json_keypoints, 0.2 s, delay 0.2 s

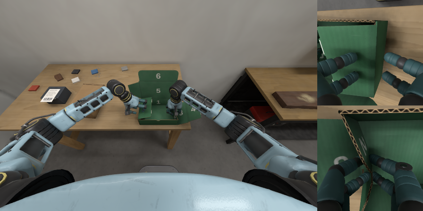R 478 -95 890, 0 0 -100, 1 100 0, 0, tips 18 -9 130, 19 4 127, -19 7 127, -19 -6 127. L 467 113 927, 0 -38 -92, 0 92 -38, 39, tips 19 28 113, 19 -27 112, -19 -27 112, -19 28 113. Base. Head 0 56. Camera 125 1 1494, 56 0 -83, 0 -100 0
{"right": {"points": [478.8, -94.4, 1010.2, 478.2, -104.7, 890.2, 478.4, -84.7, 890.2], "thumb": [18.3, -8.9, 130.0], "index": [18.6, 4.2, 127.1], "middle": [-18.6, 7.0, 127.3], "ring": [-18.6, -6.3, 126.9]}, "left": {"points": [467.2, 159.0, 1038.1, 467.6, 139.9, 916.0, 467.4, 85.7, 938.6], "thumb": [18.6, 28.3, 113.1], "index": [18.6, -26.5, 111.6], "middle": [-18.6, -26.7, 111.7], "ring": [-18.6, 28.3, 113.0]}, "base": [0.0, 0.0, 0.000], "head": [-0.001, 0.978]}

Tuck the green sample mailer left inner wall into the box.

{"right": {"points": [479.2, -94.7, 1010.4, 478.2, -104.5, 890.4, 478.5, -84.5, 890.4], "thumb": [19.1, 11.3, 118.9], "index": [17.6, -22.6, 108.1], "middle": [-19.6, -21.0, 107.3], "ring": [-19.6, 20.8, 107.9]}, "left": {"points": [465.8, 109.6, 1000.8, 466.6, 138.9, 880.3, 466.4, 76.5, 881.3], "thumb": [18.6, 28.6, 112.8], "index": [18.6, -29.7, 113.2], "middle": [-18.6, -30.5, 114.1], "ring": [-18.6, 28.4, 112.9]}, "base": [-0.1, 0.0, 0.000], "head": [-0.003, 0.976]}
